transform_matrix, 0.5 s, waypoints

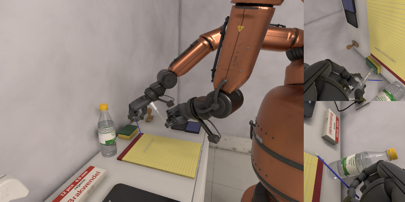R 656 151 124, 27 -7 -96, 66 74 13, 0, tips 15 32 90, 16 44 91, 5 37 58, -9 35 51. L 506 228 172, 84 22 -50, -19 98 11, 1, tips 15 -28 91, 15 -47 92, 6 -36 60, -9 -34 54. Camera 350 711 425, 36 -88 -32, -93 -37 -3
right matrix: -0.701 0.658 0.274 0.656 0.667 0.742 -0.073 0.151 -0.251 0.132 -0.959 0.124; gripper: 0.000; thumb: 0.015 0.032 0.090; index: 0.016 0.044 0.091; middle: 0.005 0.037 0.058; ring: -0.009 0.035 0.051
left matrix: -0.516 -0.190 0.835 0.506 -0.005 0.976 0.219 0.228 -0.857 0.109 -0.504 0.172; gripper: 0.001; thumb: 0.015 -0.028 0.091; index: 0.015 -0.047 0.092; middle: 0.006 -0.036 0.060; ring: -0.009 -0.034 0.054

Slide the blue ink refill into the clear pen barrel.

right matrix: -0.779 0.291 0.555 0.638 0.238 0.957 -0.167 0.207 -0.580 0.002 -0.815 0.254; thumb: 0.015 0.034 0.090; index: 0.016 0.042 0.090
left gripper: 0.000; thumb: 0.015 -0.029 0.090; index: 0.016 -0.045 0.091; middle: 0.006 -0.036 0.061; ring: -0.009 -0.034 0.053
